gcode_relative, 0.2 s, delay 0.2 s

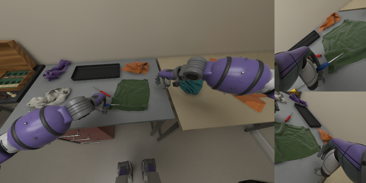R 476 -182 912, 0 0 -100, 87 50 0, 34, tips 15 22 124, 24 72 126, 6 71 125, -10 40 66. L 404 168 842, 0 0 -100, -100 5 0, 4, tips 17 -33 106, 18 -60 107, 6 -44 65, -10 -42 58. Base. Head -5 55. Camera 142 -6 1341, 57 -5 -82, -9 -100 0

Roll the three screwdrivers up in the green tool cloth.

T1 G91 G1 X0.0 Y0.0 Z0.0 A0.0 B0.0 C0.0 S34.3
T2 G91 G1 X10.5 Y-26.9 Z-1.4 A0.0 B0.1 C-1.4 S0.0
